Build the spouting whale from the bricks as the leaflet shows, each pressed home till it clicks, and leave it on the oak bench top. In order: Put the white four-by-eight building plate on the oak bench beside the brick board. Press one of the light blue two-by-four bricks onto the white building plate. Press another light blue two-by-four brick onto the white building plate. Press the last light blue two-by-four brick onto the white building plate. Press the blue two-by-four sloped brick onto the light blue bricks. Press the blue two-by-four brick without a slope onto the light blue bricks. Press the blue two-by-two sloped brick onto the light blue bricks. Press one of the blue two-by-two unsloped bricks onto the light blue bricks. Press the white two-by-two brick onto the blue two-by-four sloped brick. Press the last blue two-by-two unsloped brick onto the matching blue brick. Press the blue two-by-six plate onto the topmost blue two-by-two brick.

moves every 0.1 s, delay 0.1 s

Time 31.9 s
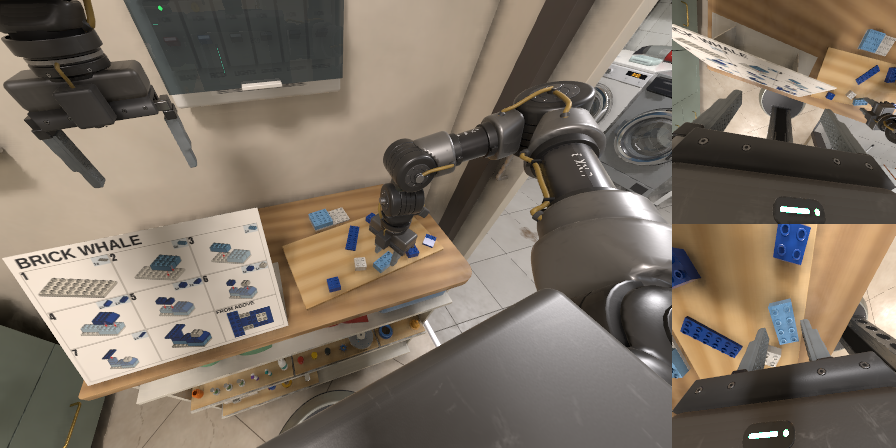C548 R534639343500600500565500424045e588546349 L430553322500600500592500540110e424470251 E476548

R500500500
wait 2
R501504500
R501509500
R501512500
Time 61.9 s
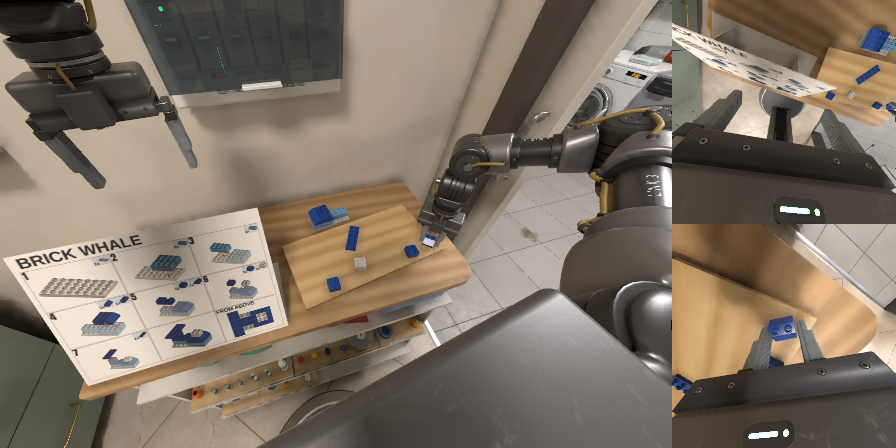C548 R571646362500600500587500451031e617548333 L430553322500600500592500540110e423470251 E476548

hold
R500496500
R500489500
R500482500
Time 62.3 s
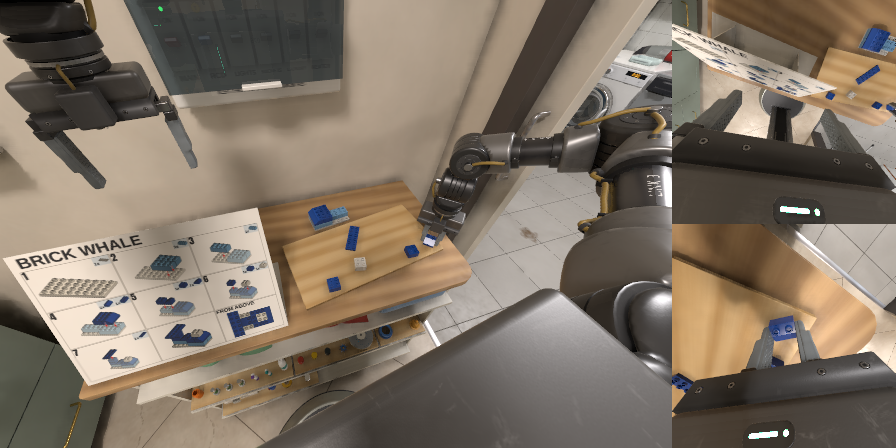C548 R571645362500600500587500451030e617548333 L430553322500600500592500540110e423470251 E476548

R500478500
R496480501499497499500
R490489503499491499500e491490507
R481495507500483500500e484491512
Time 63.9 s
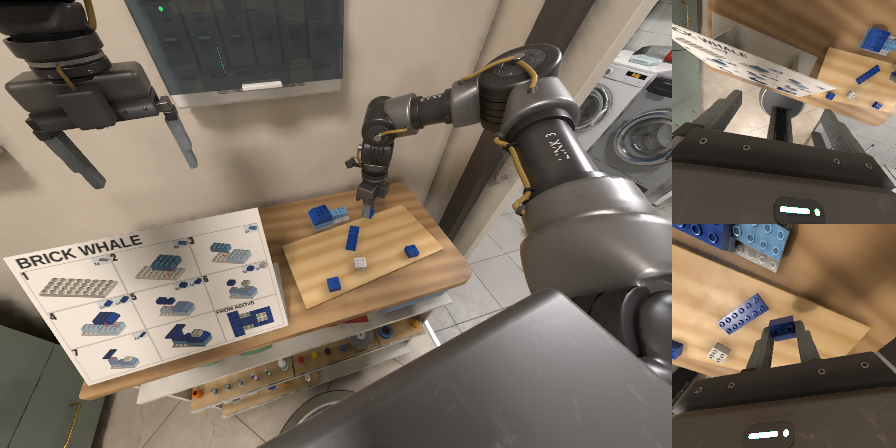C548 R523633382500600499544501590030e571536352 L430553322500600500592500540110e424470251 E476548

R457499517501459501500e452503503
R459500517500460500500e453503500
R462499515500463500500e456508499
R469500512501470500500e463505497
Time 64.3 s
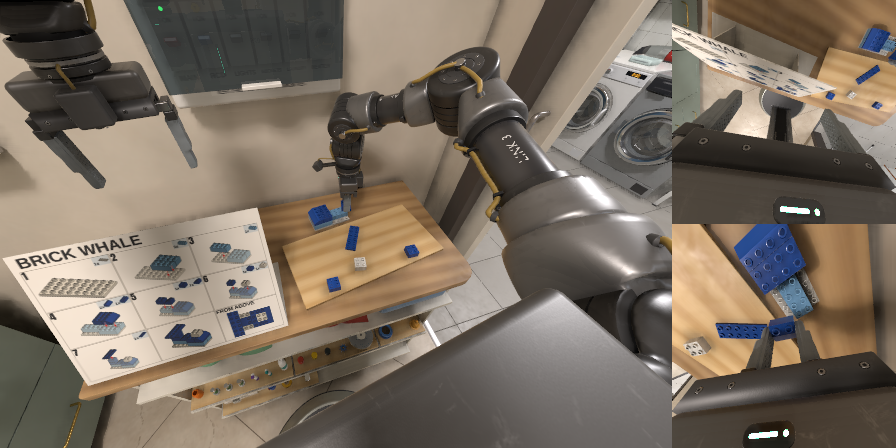C548 R505632389500600499488501599030e552537354 L430553322500600500592500540110e424470251 E476548

R478500509501478500500e473504497
R487503506500486500500e484507498
R494509502500494501500e494513501
R499512500
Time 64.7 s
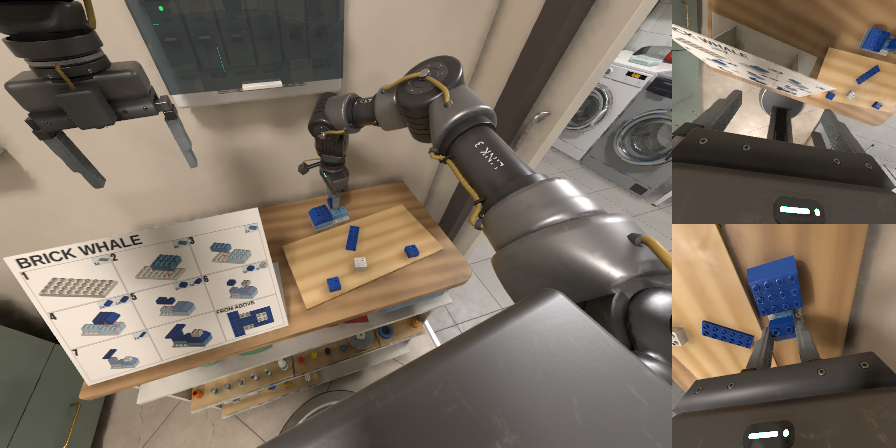C548 R497633392500600500460500592030e539539353 L430553322500600500592500540110e424469251 E476548

R501508500
hold
hold
hold
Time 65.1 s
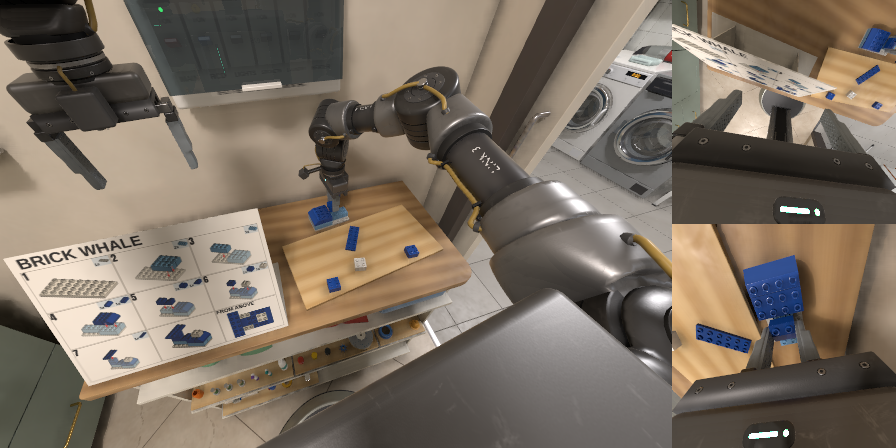C548 R497636392500600500460500592030e539543353 L430553322500600500592500540110e423470251 E476548

R500500500
hold
hold
hold
hold
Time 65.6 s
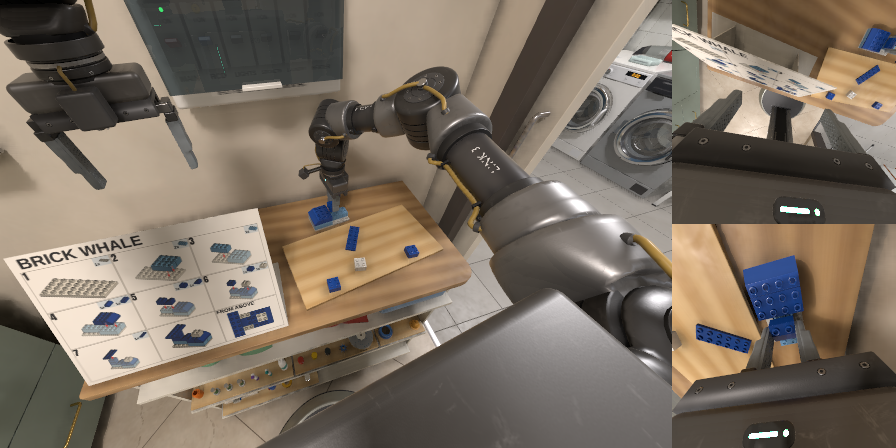C548 R497637392500600500460500592030e539543353 L430553322500600500592500540110e423470251 E476548

R501503500
R502506500
R502508501
R500508501
R499507500
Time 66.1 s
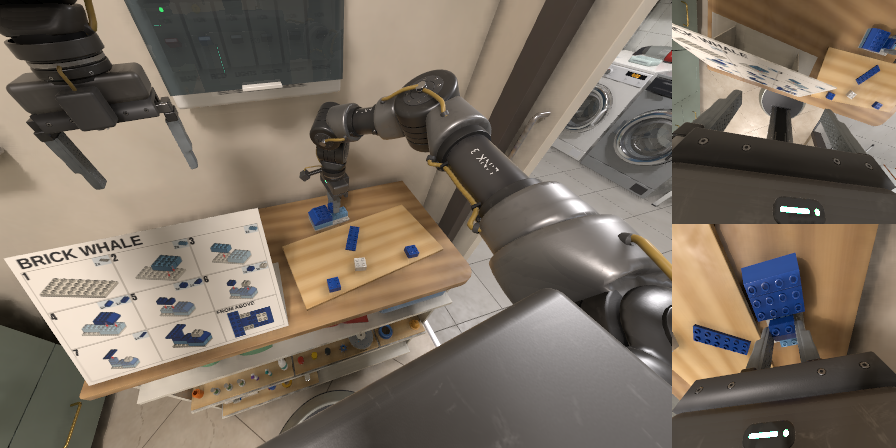C548 R497639392500600500460500592030e539545353 L430553322500600500592500540110e423470251 E476548

R499506499
R499504499
R499502499
hold
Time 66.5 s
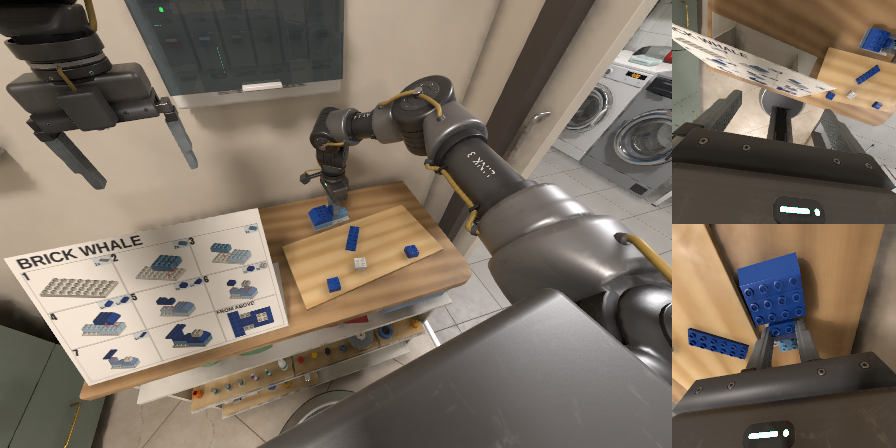C548 R497641392500600500460500592030e539546353 L430553322500600500592500540110e424470251 E476548

hold
R500501500
R500503500
R500505500
R500507500
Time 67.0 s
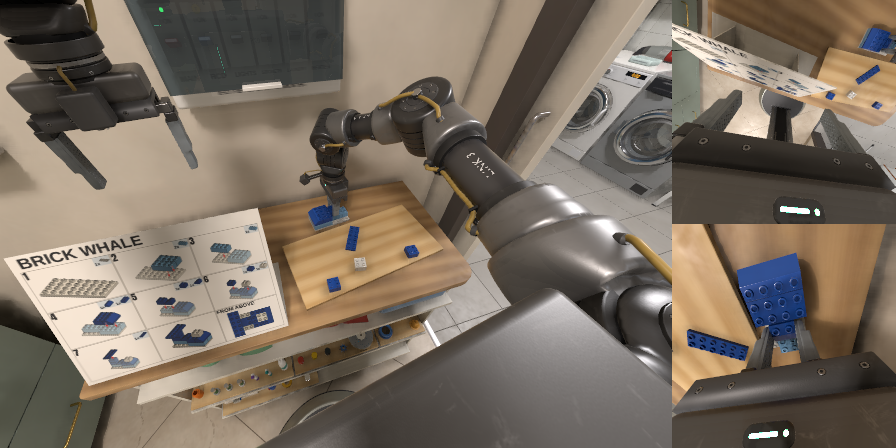C548 R497642392500600500460500592030e539547353 L430553322500600500592500540110e423470251 E476548

R500509500
R500509500
hold
hold
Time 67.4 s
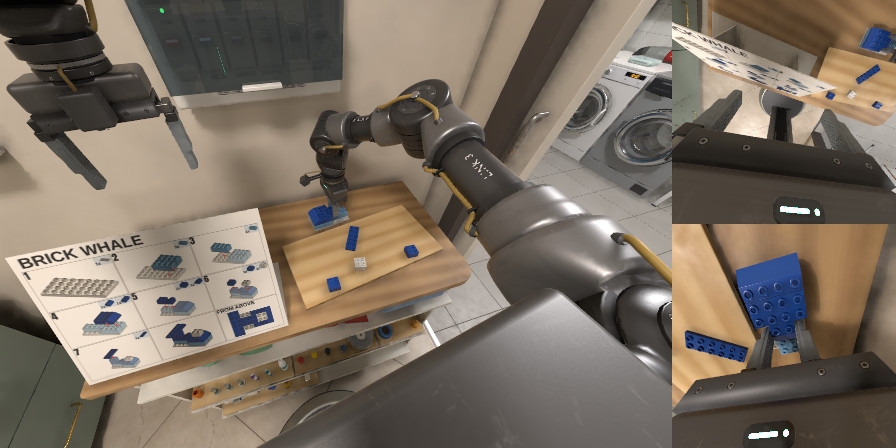C548 R497643393500600500460499592030e538548354 L430553322500600500592500540110e423470252 E476548

R500504500499500500506
R500501500499500500515
R500500500500500500511
R500497500
R500492499
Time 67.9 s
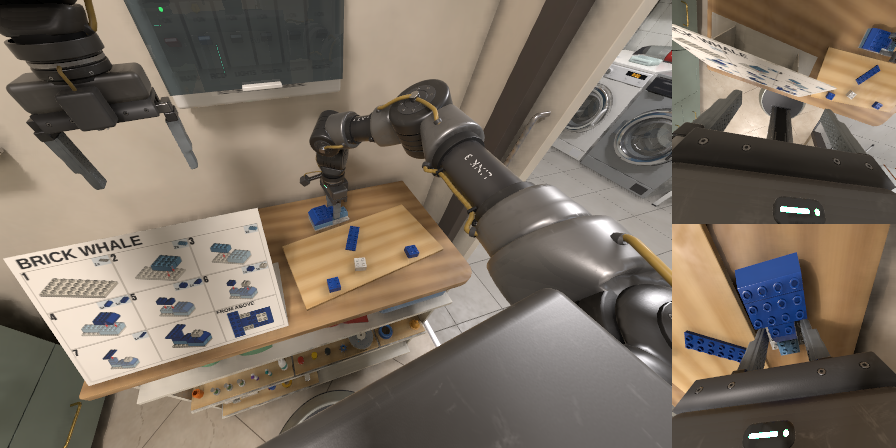C548 R497643392500600500460500592043e538548353 L430553322500600500592500540110e424470251 E476548

R500486499
R500482500
R501483499500500500504
R508488495
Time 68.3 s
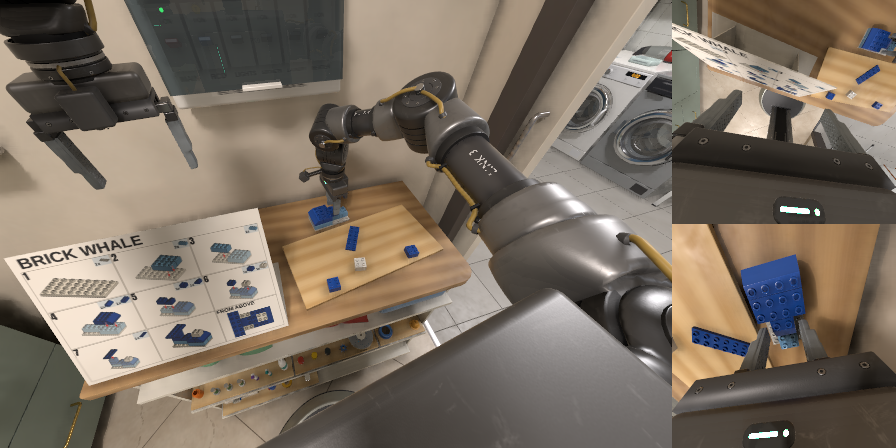C548 R497638392500600500460500592041e539544353 L430553322500600500592500540110e423470251 E476548

R516494489500501500500
R528497481499502500500
R538497474499503500500
R548498469500504500500
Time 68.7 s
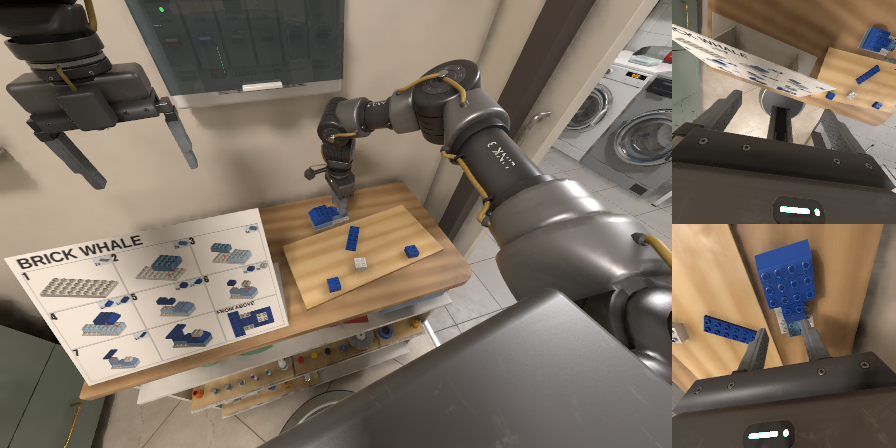C548 R503635388500600500461500592045e549540354 L430553322500600500592500540110e424470251 E476548

R552498465500505500500
R554499464499505500500
R554501463499505500500
R553502464499504499500
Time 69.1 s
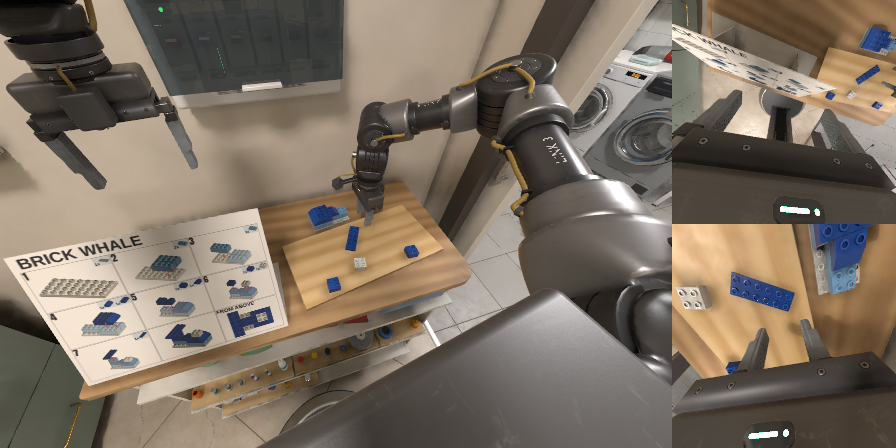C548 R524634374500600500467499595045e574538352 L430553322500600500592500540110e423470251 E476548

R553503464499504499500e554500481
R549504467499504500500
R544503470500504500500
R534503477500503499500
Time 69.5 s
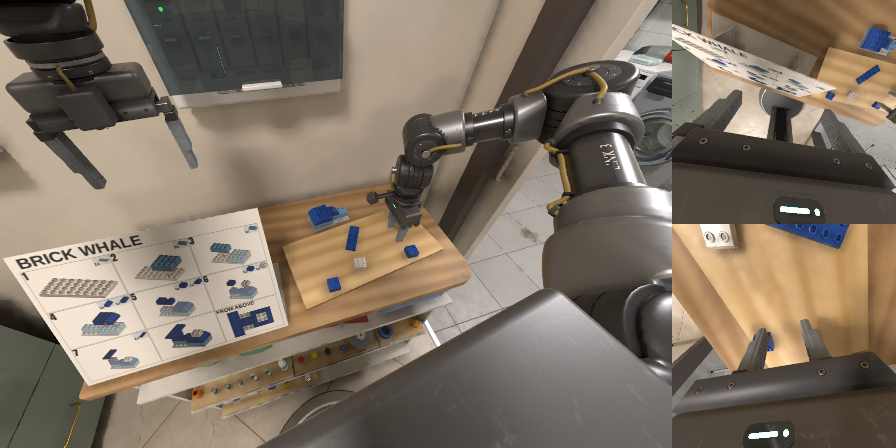C548 R545635360500600500473500596045e598539344 L430553322500600500592500540110e423470251 E476548

R523503484499502499500
R511507492
R504511497
R500510500
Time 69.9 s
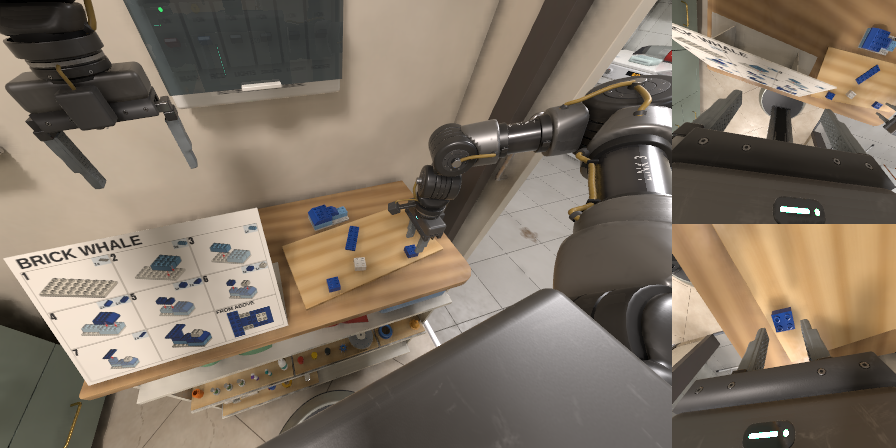C548 R555637353500600500476500597045e608541339 L430553322500600500592500540110e423470251 E476548

R499506501
hold
R500501499
hold
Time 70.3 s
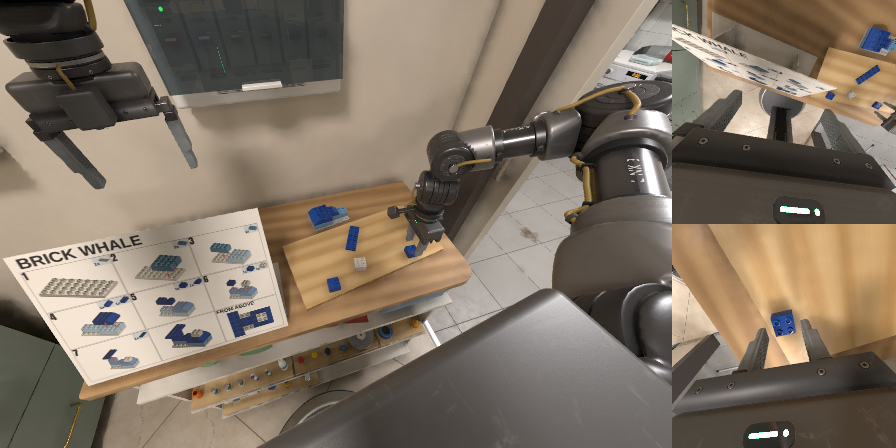C548 R555640352500600500476501597045e607543339 L430553322500600500592500540110e423470251 E476548

R500500500
hold
hold
R500504500
R500509500
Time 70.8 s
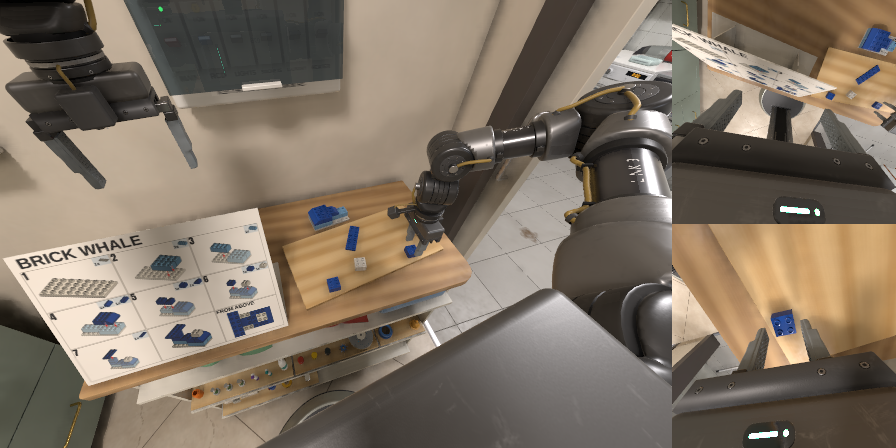C548 R555640353500600500476500597045e607543339 L430553322500600500592500540110e423470251 E476548

R500512500
R500512500
R500509500
R500506500e501509500
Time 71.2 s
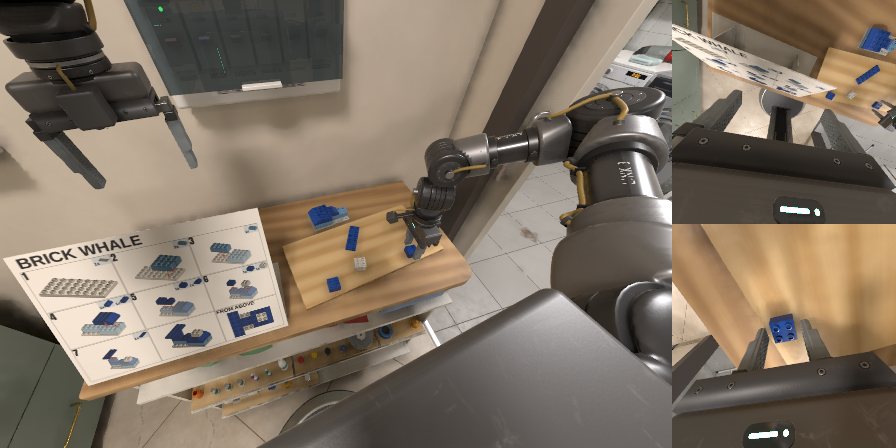C548 R555645353500600500476501597045e607545340 L430553322500600500592500540110e424470251 E476548

hold
R500501500
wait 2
R500500500501500500474
hold
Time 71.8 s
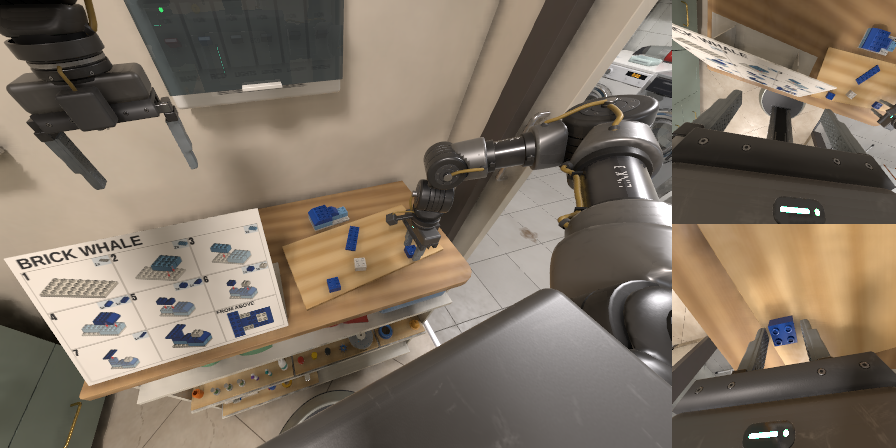C548 R555646353500600500476501597045e607548340 L430553322500600500592500540110e423470251 E476548

hold
hold
hold
hold
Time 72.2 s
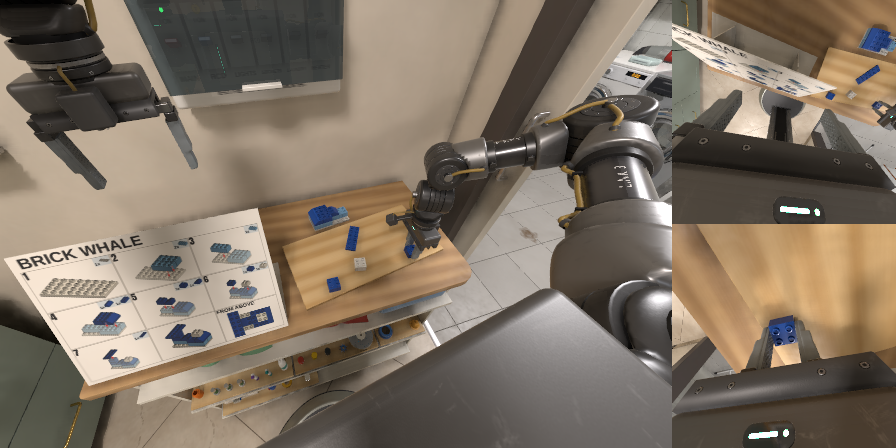C548 R555646353500600500476500597030e607548340 L430553322500600500592500540110e423470251 E476548

R499498499
R500493499
R500486500
R500480500
R499477501
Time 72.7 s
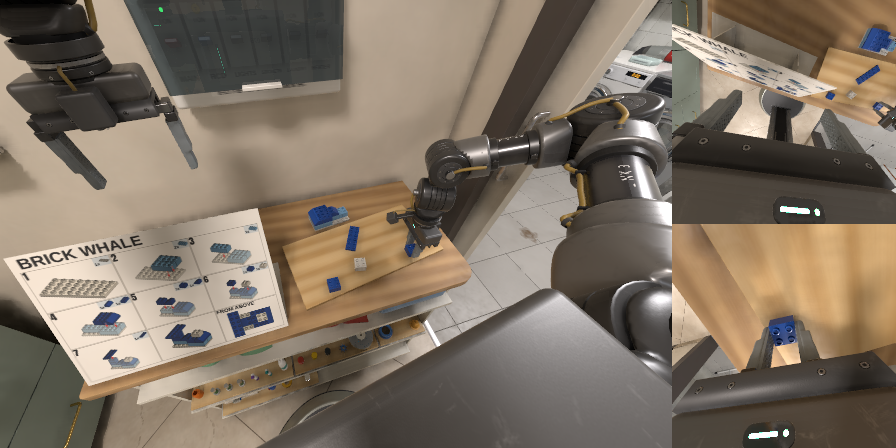C548 R555643353500600501476500597030e608547339 L430553322500600500592500540110e423470251 E476548

R493483505499499500500
R485492511499498500500
R475496520500497500500
R466495528500497500500
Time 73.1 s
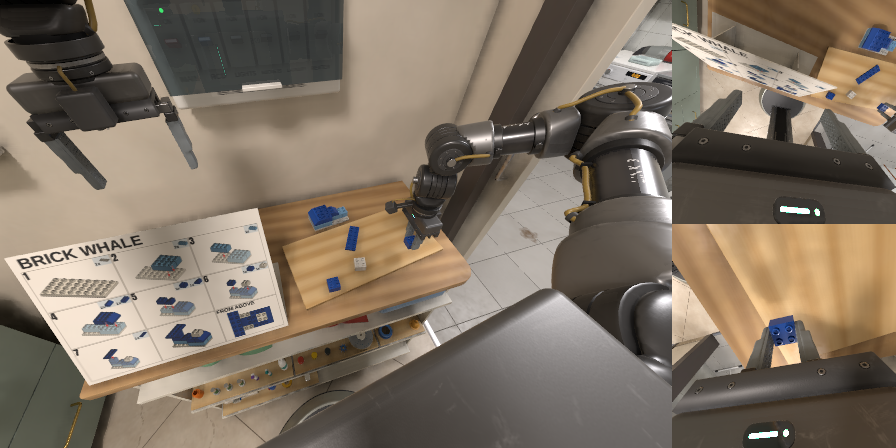C548 R553636355500600500475500597030e606543341 L430553322500600500592500540110e423470252 E476548

R459493535500496500500
R455493537501496500500e451491519
R453494538501496500500
R453495539501496500500
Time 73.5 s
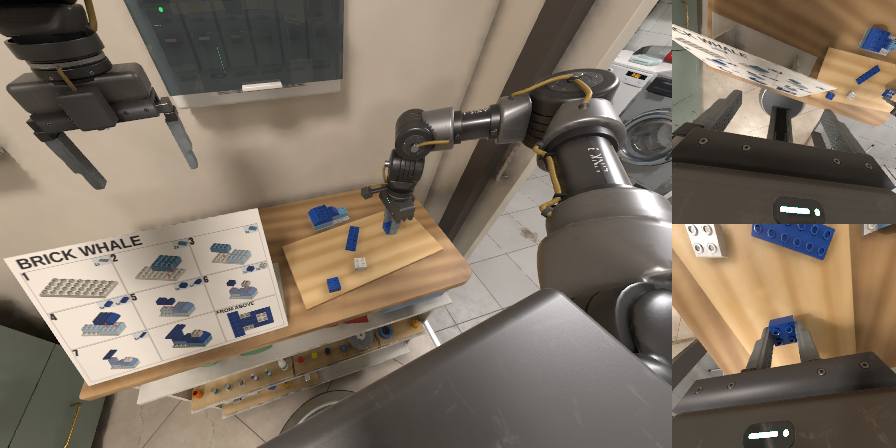C548 R537634368500600499470501595030e589540348 L430553322500600500592500540110e424470251 E476548

R453497539500495500500
R453498539501495500500
R457499535501496500500
R463499531501497501500
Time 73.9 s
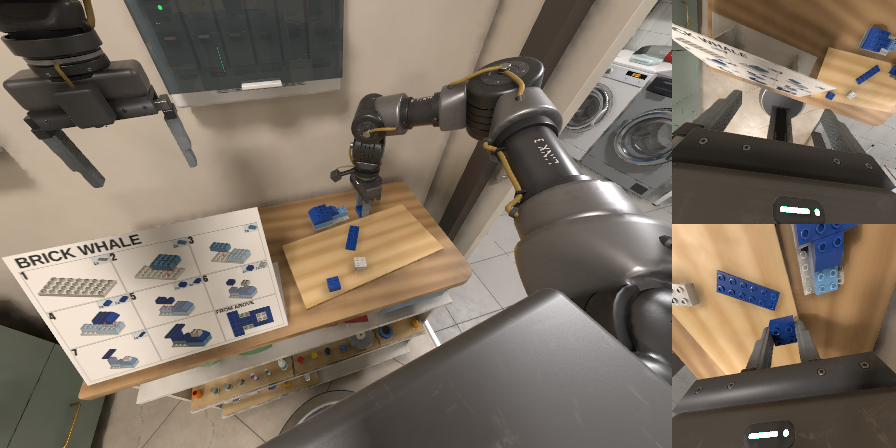C548 R517632384500600499464501593030e564540354 L430552322500600500592500540110e424470251 E476548

R472500524501497501500
R481501516501498500500
R491506509
R498512503
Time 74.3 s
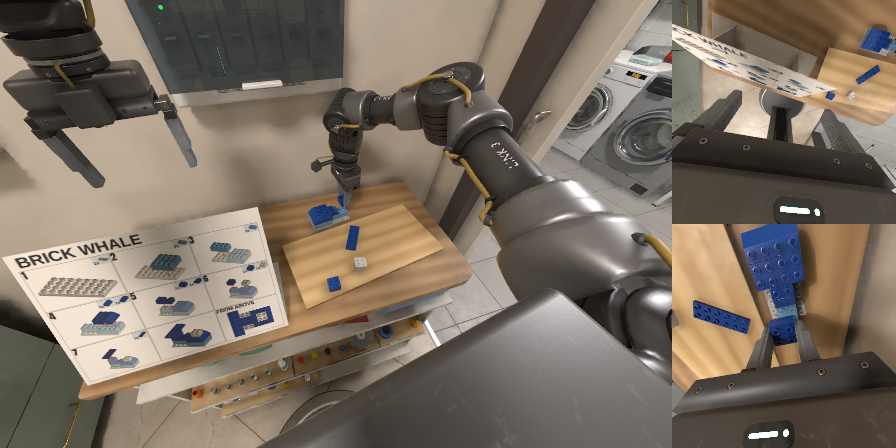C548 R505632395500600500460500592030e547542354 L430553322500600500592500540110e424470251 E476548

R501511500
R500505500
R500501500
hold
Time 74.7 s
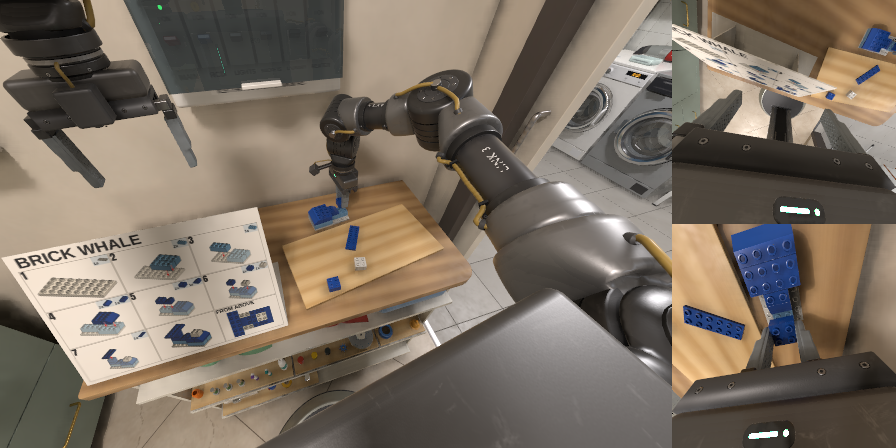C548 R504636395500600500460500592030e545544354 L430552322500600500592500540110e424470251 E476548

hold
hold
hold
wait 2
R501501500
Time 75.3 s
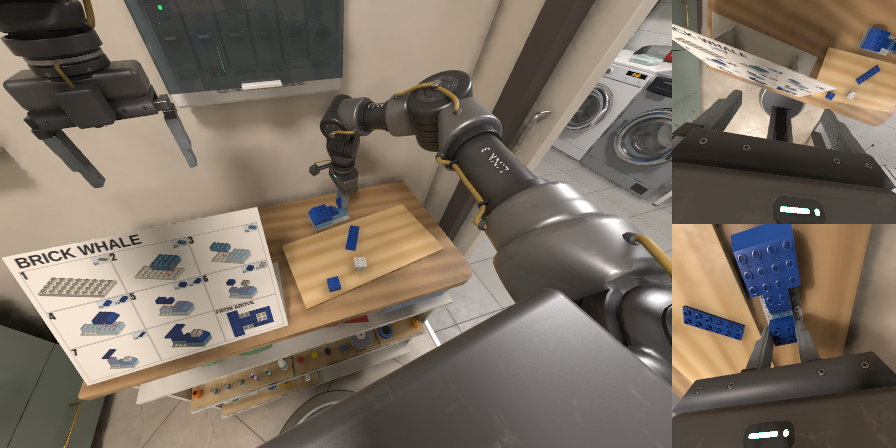C548 R504636395500600500460500592030e545545354 L430553322500600500592500540110e424470251 E476548

R501502501
R501503501
R500504500
R501507500
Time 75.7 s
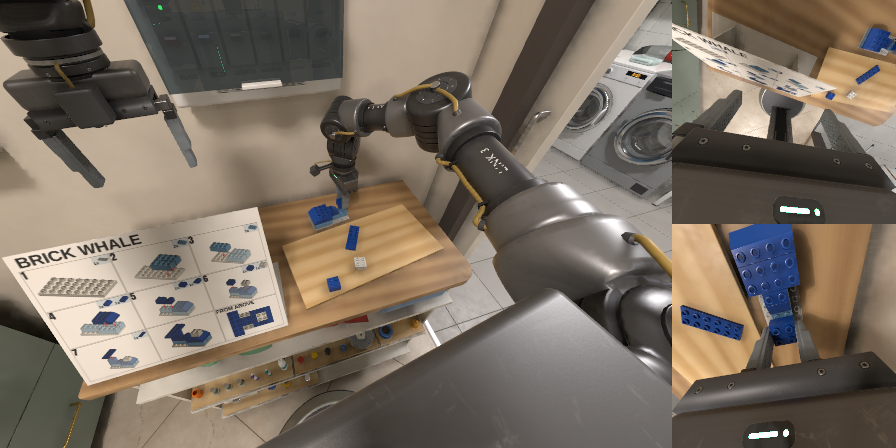C548 R504637396500600500460500592030e545545354 L430553322500600500592500540110e424470251 E476548

R500508499
R500508499
R499506500
R499504500
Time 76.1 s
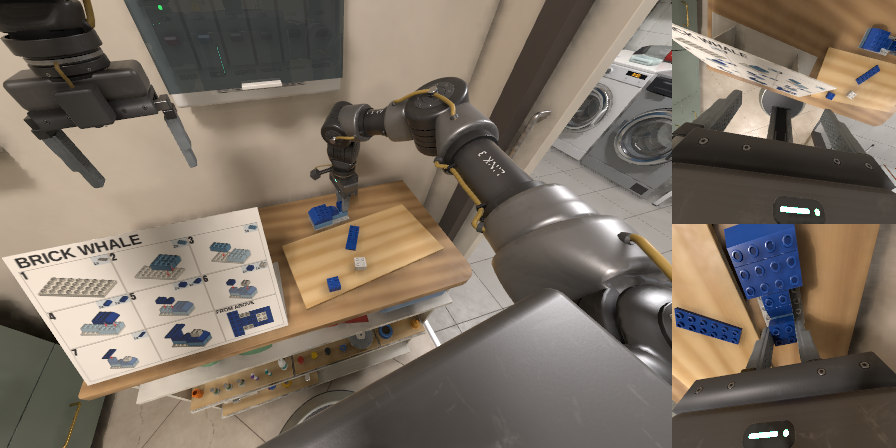C548 R505640395500600500460500592030e545547354 L430553322500600500592500540110e424470251 E476548

hold
hold
R500500500
R500501500
R500503500
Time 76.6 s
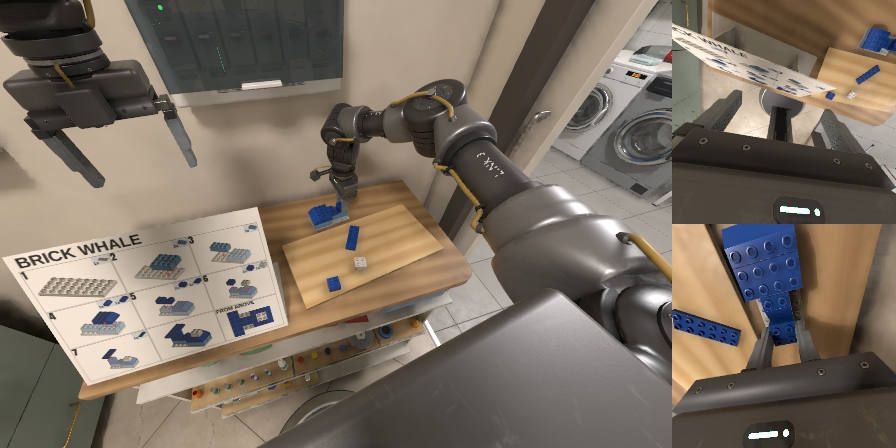C548 R504641396500600500460500592030e544548354 L430552322500600500592500540110e424470251 E476548

R500505500
R500507500
R500509500
R500509500
